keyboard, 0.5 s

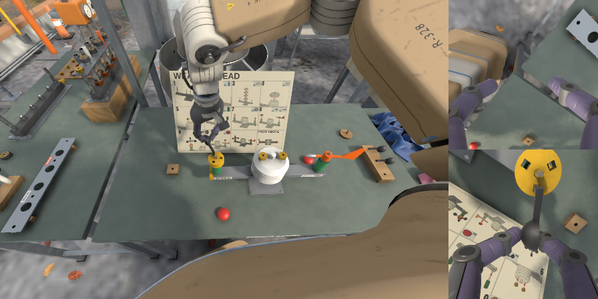R -45 426 357, -2 100 3, -85 0 -53, 0, tips 0 -9 145, 0 7 146. L -491 345 59, 0 100 0, -67 0 74, 56, tips 0 37 146, 0 -36 146. Base. Camera 597, 0 81 59, 100 0 0

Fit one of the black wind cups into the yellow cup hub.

R> a1 f15 q1
